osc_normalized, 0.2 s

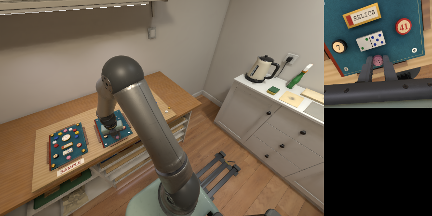R 483 121 36, 0 0 -100, -21 -98 0, 20. Base. Camera 0 105 699, 58 -39 -72, -56 -83 0

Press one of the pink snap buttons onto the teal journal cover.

[0.000, 0.000, 0.013, 0.000, 0.000, 0.000, 1.00, 0.000, 0.000, 0.000]
